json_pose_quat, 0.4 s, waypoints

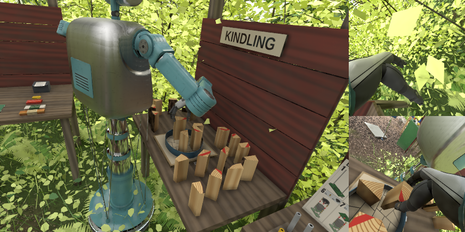R 208 -295 991, 0 0 -100, -75 66 0, 58, tips 16 10 125, 21 82 125, 5 82 126. L 361 501 1034, 0 0 -100, -88 -48 0, 96, tips 15 12 123, 21 -106 124, 4 -106 125. Base. Camera -546 -843 1487, 70 55 -46, 65 -76 8
{"right": {"position": [0.208, -0.295, 0.991], "rotation": [0.001, -0.409, 0.912, -0.001], "gripper": 0.058, "thumb": [0.016, 0.010, 0.125], "index": [0.021, 0.082, 0.125], "middle": [0.005, 0.082, 0.126]}, "left": {"position": [0.361, 0.501, 1.034], "rotation": [0.000, -0.859, 0.512, 0.002], "gripper": 0.096, "thumb": [0.015, 0.012, 0.123], "index": [0.021, -0.106, 0.124], "middle": [0.004, -0.106, 0.125]}, "base": [0.000, 0.000, 0.000]}

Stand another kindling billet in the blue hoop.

{"right": {"position": [0.207, -0.293, 0.985], "rotation": [0.005, -0.409, 0.912, -0.004], "gripper": 0.043, "thumb": [0.016, 0.030, 0.123], "index": [0.021, 0.070, 0.124], "middle": [0.005, 0.073, 0.124]}, "left": {"position": [0.361, 0.502, 1.034]}}
